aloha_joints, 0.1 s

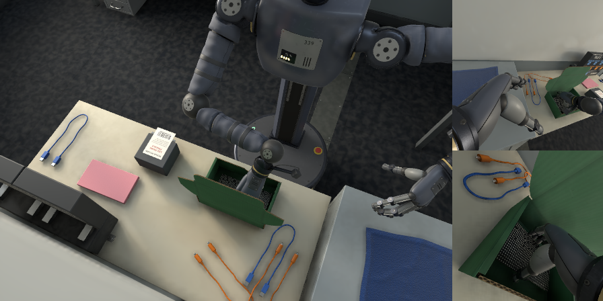R joints 49 11 -78 96 10 -99 68, 504 -13 19, 1 -25 -97, 100 0 1, 93, tips 15 -8 124, 21 100 126, 4 100 126, -13 94 121, -28 95 106. L joints 37 108 -46 118 151 -34 -1, 430 322 301, 0 -74 -67, -100 0 0, 96, tips 15 12 123, 21 -106 124, 4 -106 125, -12 -107 122, -28 -104 102. Torso joints 700. Base. Camera 837 98 1082, -40 -21 -89, -40 91 -4
[0.645, 1.893, -0.797, 2.053, 2.634, -0.588, -0.019, 1.00, 0.015, 0.012, 0.123, 0.021, -0.106, 0.124, 0.004, -0.106, 0.125, -0.012, -0.107, 0.122, -0.028, -0.104, 0.102, 0.862, 0.197, -1.360, 1.680, 0.181, -1.733, 1.182, 0.97, 0.015, -0.008, 0.124, 0.021, 0.100, 0.126, 0.004, 0.100, 0.126, -0.013, 0.094, 0.121, -0.028, 0.095, 0.106, 0.700, 0.000, 0.000, 0.000]

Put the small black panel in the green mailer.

[0.645, 1.892, -0.796, 2.052, 2.633, -0.588, -0.019, 1.00, 0.015, 0.012, 0.123, 0.021, -0.106, 0.124, 0.004, -0.106, 0.125, -0.012, -0.107, 0.122, -0.028, -0.104, 0.102, 0.860, 0.200, -1.356, 1.682, 0.185, -1.726, 1.181, 0.98, 0.015, -0.009, 0.124, 0.021, 0.102, 0.126, 0.004, 0.102, 0.126, -0.013, 0.096, 0.121, -0.028, 0.096, 0.106, 0.700, 0.000, 0.000, 0.000]
